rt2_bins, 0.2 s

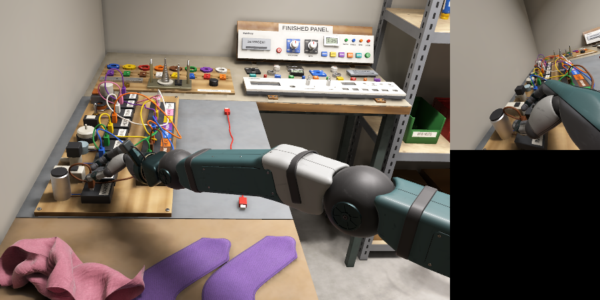R 896 342 78, 43 76 -49, 88 -48 3, 13, tips 16 27 124, 15 67 125, 6 43 72. Base. Camera 72 554 608, 72 -48 -49, -53 -85 6

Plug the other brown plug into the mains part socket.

0 128 128 128 128 128 128 233 127 131 128 128 125 128 128 129 130 128 128 128
